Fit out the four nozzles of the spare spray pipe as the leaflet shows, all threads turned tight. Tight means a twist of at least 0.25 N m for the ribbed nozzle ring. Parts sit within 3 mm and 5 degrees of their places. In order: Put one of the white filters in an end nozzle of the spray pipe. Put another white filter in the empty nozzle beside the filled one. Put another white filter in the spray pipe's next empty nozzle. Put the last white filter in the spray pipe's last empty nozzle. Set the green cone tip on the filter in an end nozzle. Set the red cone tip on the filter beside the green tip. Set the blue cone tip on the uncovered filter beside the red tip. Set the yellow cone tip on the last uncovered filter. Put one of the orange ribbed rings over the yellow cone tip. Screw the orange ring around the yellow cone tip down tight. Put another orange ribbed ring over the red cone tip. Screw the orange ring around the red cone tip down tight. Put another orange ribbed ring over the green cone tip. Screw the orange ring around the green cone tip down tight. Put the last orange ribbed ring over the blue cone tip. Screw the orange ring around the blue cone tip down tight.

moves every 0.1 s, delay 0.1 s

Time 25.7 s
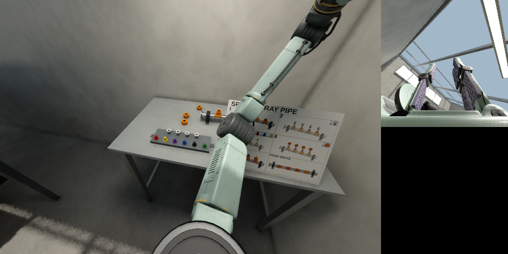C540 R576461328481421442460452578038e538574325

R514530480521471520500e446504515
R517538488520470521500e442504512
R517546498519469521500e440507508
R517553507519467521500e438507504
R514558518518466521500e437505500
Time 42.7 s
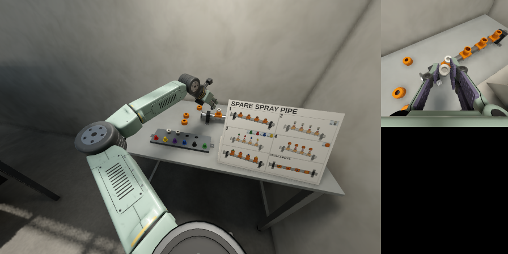C540 R535593406555566551569499427024e441568306

R553498512501511500500
R554499507500511500500
R554499504500511500500
R545499500501510500500
R535500496501508500500
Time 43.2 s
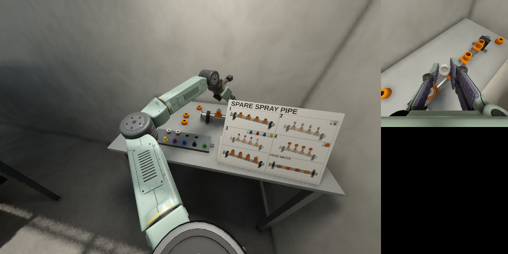C540 R562592411564566539553500415024e461571321

R520500496500504499504
hold
R500499500500500500500
hold
hold
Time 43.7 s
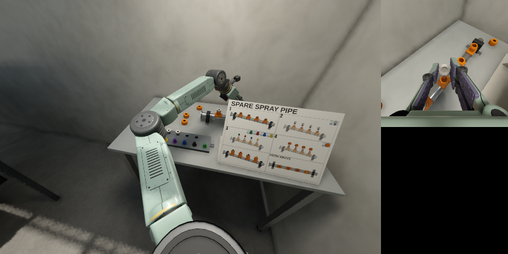C540 R570592409566566536548500412024e467571324

hold
hold
R497511498
R495521497
R495524497
R498519499
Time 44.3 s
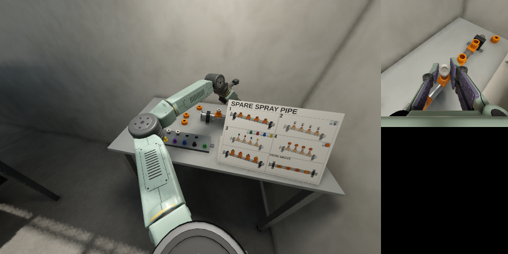C540 R568598409566566536548500412024e466573324

R500515500
R500515500
R500513500
R500511500
R500509500
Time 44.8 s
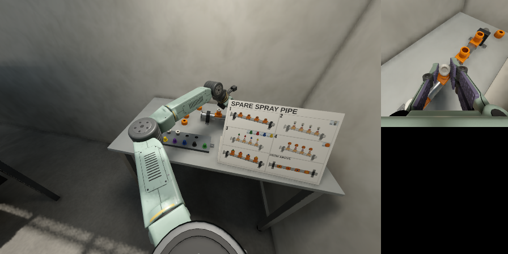C540 R568605409566566536548500412024e464578323

R500507500
hold
R500502500
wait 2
R500502500500500500511
hold
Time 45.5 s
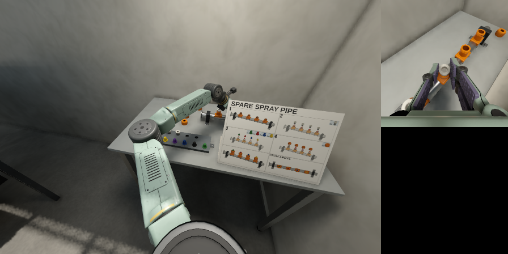C540 R568607409566566536548500412024e464579323

hold
hold
R500493500
R500483501
R491477504500497500500
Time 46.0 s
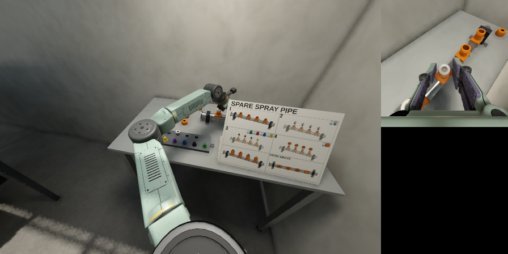C540 R568607408566566536548500412035e464579323

R475478509500492500500
R459484510500488500503
R449490506500486500500
R446496498500485500500
R445500492500485500500
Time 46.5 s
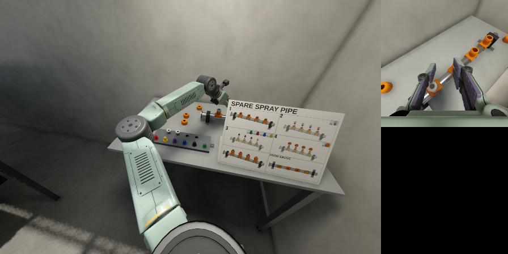C540 R553598412560566546561500420038e456572318

R445502488500484500500
R445504486500484500500
R447506483500485500500
R448509481500485500500
R449510479500485500500
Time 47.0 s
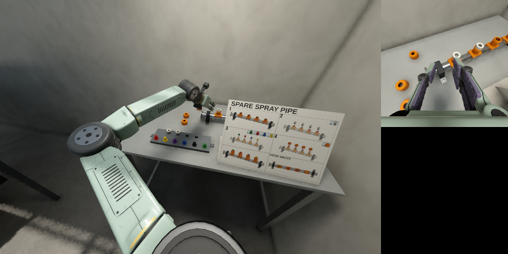C540 R525599406545565561580500440039e437566301

R449511477499485500500
R451512475499485500500
R454513473500485500500
R456515470500485500500
R458516467500484500500
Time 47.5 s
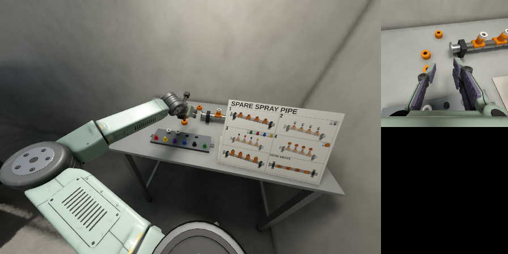C540 R500605393528565571593500464039e424564281

R465516468499486500500
R473515471499488500500
R483510480499492500500
R493505491
R498502498500499501500
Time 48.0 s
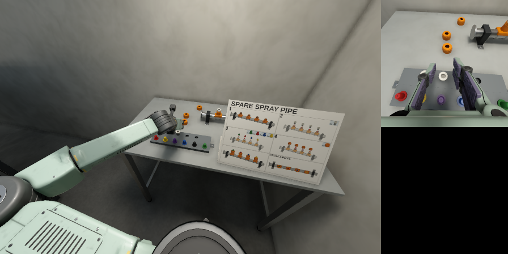C540 R483612379511565575599499486039e417568264

hold
hold
hold
hold
hold
R500512502
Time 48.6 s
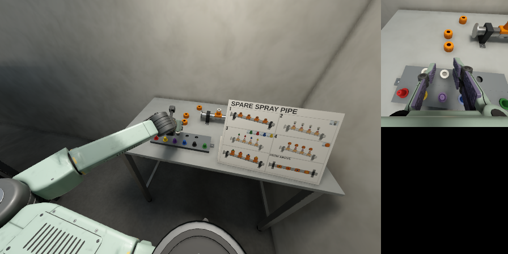C540 R483612378510565575599500487039e417568264

R500523503
R501526503
R500520501
R500514500
R500508500
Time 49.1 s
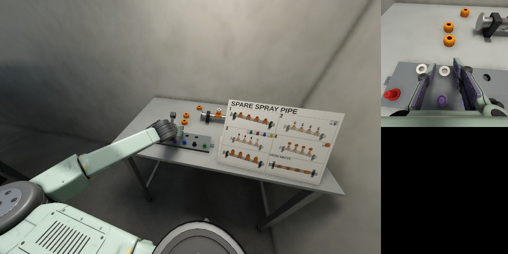C540 R483622379510565575599500486039e416575266

R500504500
hold
hold
R500500500500500500481
hold
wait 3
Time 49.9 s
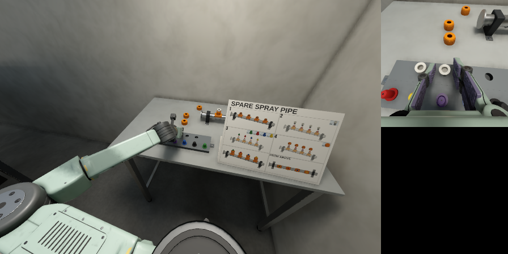C540 R483623379510565575599500486038e416576266

hold
hold
hold
hold
R500500500500500500492
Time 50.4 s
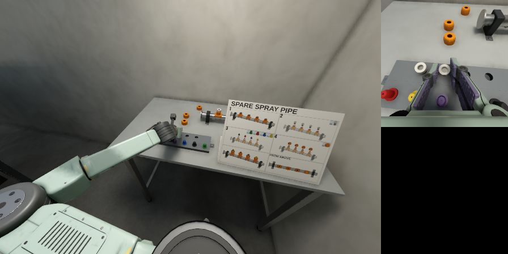C540 R483623379510565575599500486025e416576266

hold
hold
hold
hold
R500489500e500488498
R501476501500501500500
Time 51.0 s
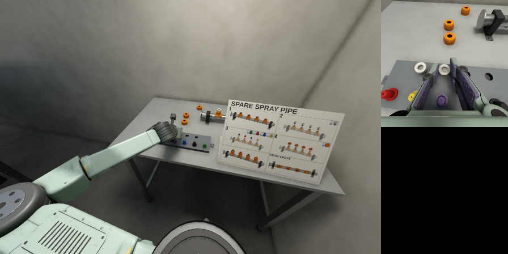C540 R483623379510565575599500486025e416576266

R505466507499504500500
R510462515500509500500
R522464523500514500500
R534468527500517500500
R544474528500518500500
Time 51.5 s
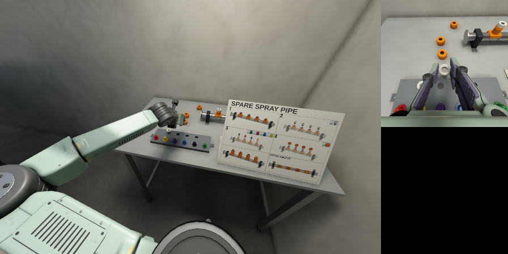C540 R489606386521565573596500472025e419564269

R548479526501518500500
R551483522501518499500
R552487519500518499500
R554490518500519500500
R556492517500519500500
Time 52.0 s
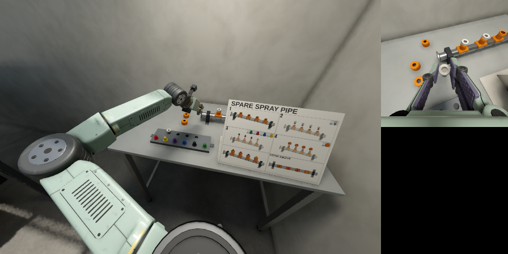C540 R515596398544565562582500443025e429563289

R555493515501518500500
R555494513501518500500
R556495512501518500500
R557496510500518499500
R558497508500518500500
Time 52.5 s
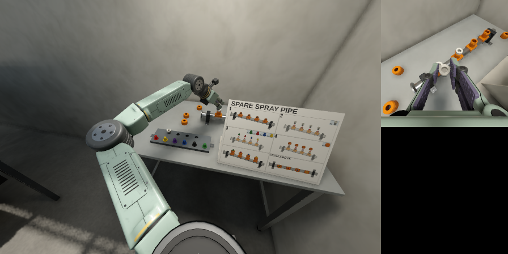C540 R544593405561565545559500419025e445569309

R558498506500518500500
R557498504501518500500
R558499502501518499500
R558500499501518500500
R555500496500517500500
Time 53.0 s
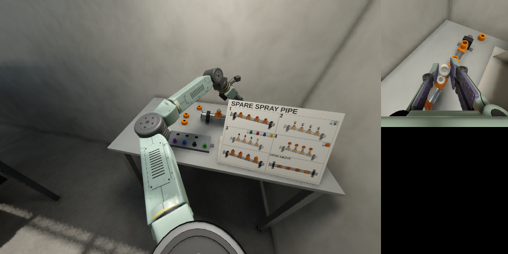C540 R574592407573565522529500404025e470574325

R549500493500515500500
R536500493500511500500
R520499495501506500500
hold
hold
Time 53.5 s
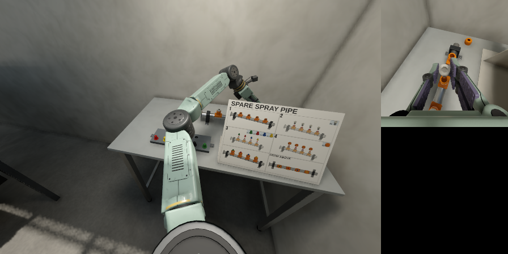C540 R593592404575565507509500400025e492575331

hold
hold
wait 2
R497511499
R494521499
R495524500
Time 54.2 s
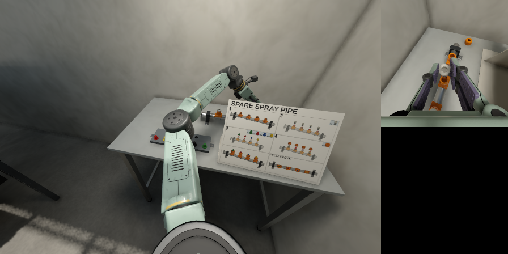C540 R592593404575565508510500400025e491575331

R498519500
R500516500
R500514500
R500513500
R500511500
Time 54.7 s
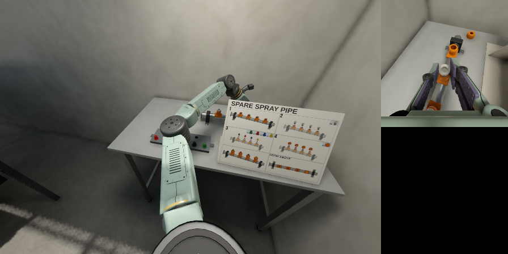C540 R591603404575565508510500400025e488581331

R500509500
R500506500
R500504500
hold
hold
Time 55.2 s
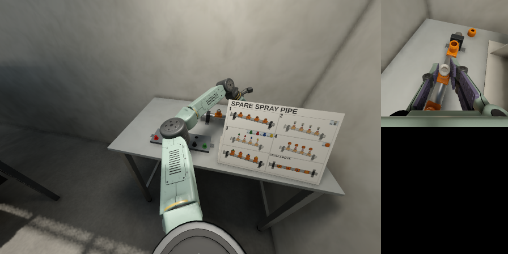C540 R591607404576565508510500400025e488583331

R500503500500501500511
hold
hold
hold
hold
hold
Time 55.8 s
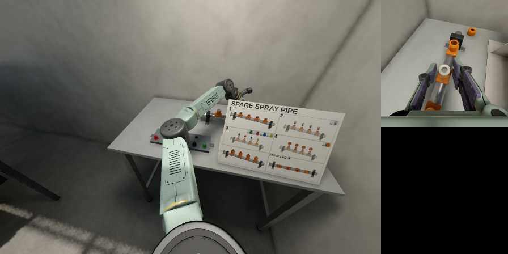C540 R591607404576565507509500400036e488584331

R499494500
R499483501499499500500
R489476505499495501503
R474479512498490502500
R457485514498485503500
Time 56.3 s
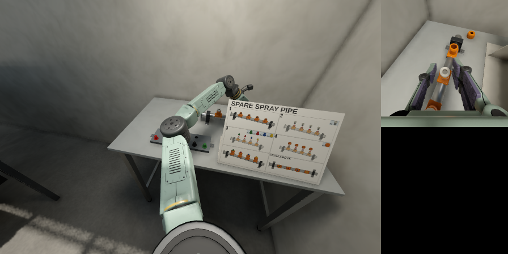C540 R588601405575566510513500401037e485579330

R447491511497483503500
R442495505497482503500
R439497501497481503500
R439500498497480503500
R440502496496481503500
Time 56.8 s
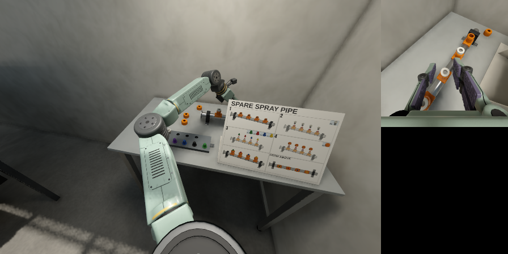C540 R563597409567570527540497409039e467574324

R440503494496481503500
R440505492496481503500
R442505490497482503500
R441507489496481503500
R441507488496481503500
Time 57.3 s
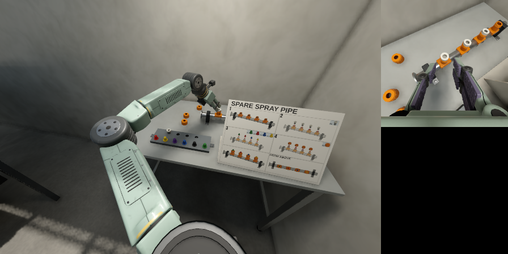C540 R533599406551575543569494428039e446567310

R441508486496481504500
R442509484496482504500
R443509483497481503500
R445510482497481503500
R446511480496482503500
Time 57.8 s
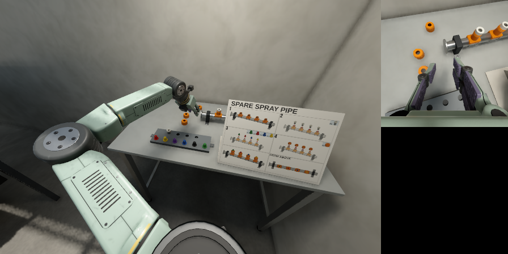C540 R503603398531580552589495455039e432559292

R446512477496481504500
R448514474496481504500
R455513474497483503500e487499472
R463512477497486502500e488506477
R475509484498490502500e492504484
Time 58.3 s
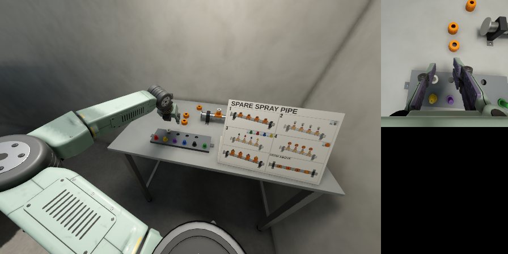C540 R476609386508584554599499486039e424554276

R489505492
R498501498
R500500500499500500500
hold
hold
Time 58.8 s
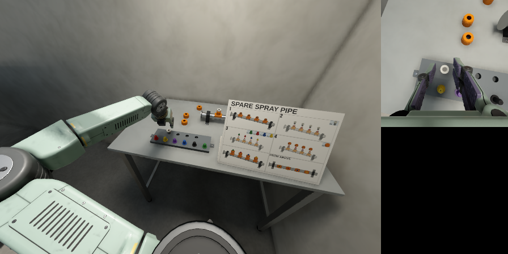C540 R469612382502585553600500495039e422555272

hold
hold
R501512502
R501523503
R501526502
R500520501
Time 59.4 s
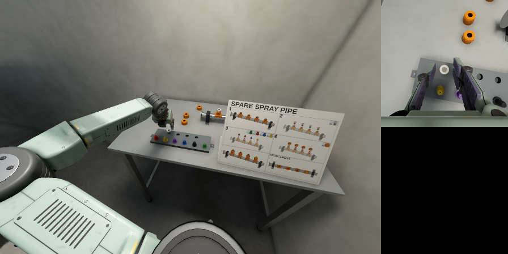C540 R470616383502585553600500495039e422557273

R500513500
R500509500
hold
hold
hold
